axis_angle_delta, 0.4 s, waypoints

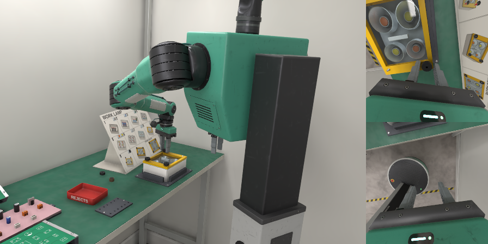R 345 -151 180, 0 0 -100, 50 -87 0, 56. L 640 -56 96, 0 0 -100, 98 18 0, 33. Base. Camera -737 696 635, 83 -51 -24, -51 -86 6

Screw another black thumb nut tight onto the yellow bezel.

right position: 0.0 0.0 0.0
left position: 0.0 0.0 0.0; rotation: 0.01 0.01 -1.00 11.3; gripper: 0.0
base: 0.0 0.0 0.0
